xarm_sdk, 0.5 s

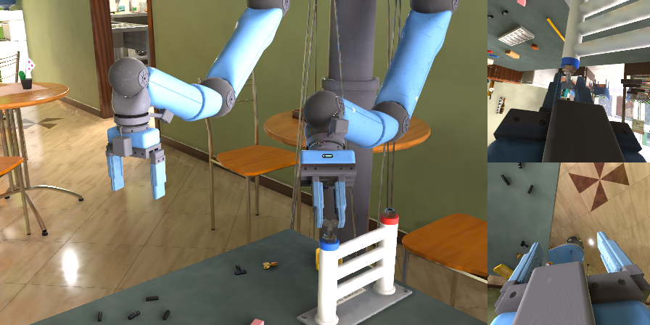R 664 -362 185, 0 0 -100, -24 -97 0, 94. L 756 34 195, 73 16 -66, -20 98 1, 25. Camera 1621 114 580, -92 -24 -31, -25 97 -2
right.set_servo_cartesian([664.2, -361.6, 184.6, 179.9, 0.1, -14.0])
right.set_gripper_position(850)
left.set_servo_cartesian([756.2, 34.0, 194.5, 179.2, 48.5, -169.0])
left.set_gripper_position(226)

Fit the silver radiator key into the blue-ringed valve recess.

right.set_servo_cartesian([664.5, -361.6, 184.4, 179.9, 0.1, -14.0])
left.set_servo_cartesian([756.9, 33.2, 200.1, 179.8, 20.4, -167.2])
left.set_gripper_position(2)
